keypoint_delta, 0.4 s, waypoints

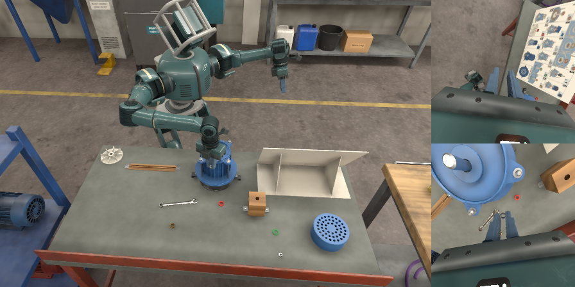R -31 868 772, 0 100 0, 87 0 -49, 12. L 314 752 1151, 21 96 -17, -6 -17 -98, 19. Base. Camera 1839, -1 69 72, 100 1 0

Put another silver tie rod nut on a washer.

R564468536509499484494499516 L500500500500500500500500500 B500500500
